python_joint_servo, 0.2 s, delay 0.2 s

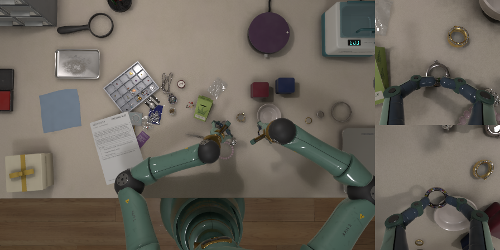R joints 91 47 -91 107 -97 86 -154, 410 -150 54, 0 0 -100, 84 54 0, 18, tips 0 -15 96, 0 14 96. L joints 56 25 -67 109 36 -72 123, 432 -32 14, 45 -37 -81, -64 -77 0, 4, tips 0 8 84, 0 -7 85. Torso joints 264. Camera 399 98 924, 4 -1 -100, 0 -100 1
right.servo_j([1.585, 0.829, -1.585, 1.860, -1.688, 1.493, -2.680])
right.gripper.move(0.018)
right.move_thumb(0.000, -0.015, 0.096)
right.move_index(0.000, 0.014, 0.096)
left.servo_j([0.984, 0.442, -1.174, 1.902, 0.621, -1.258, 2.147])
left.gripper.move(0.004)
left.move_thumb(0.000, 0.008, 0.084)
left.move_index(0.000, -0.007, 0.085)
torso.move(0.264)

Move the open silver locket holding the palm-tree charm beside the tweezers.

right.servo_j([1.585, 0.829, -1.585, 1.861, -1.687, 1.494, -2.680])
right.gripper.move(0.003)
right.move_thumb(0.000, -0.003, 0.091)
right.move_index(0.000, -0.003, 0.088)
left.servo_j([0.971, 0.419, -1.182, 1.849, 0.602, -1.224, 2.132])
left.gripper.move(0.000)
left.move_thumb(0.000, 0.006, 0.083)
left.move_index(0.000, -0.003, 0.083)
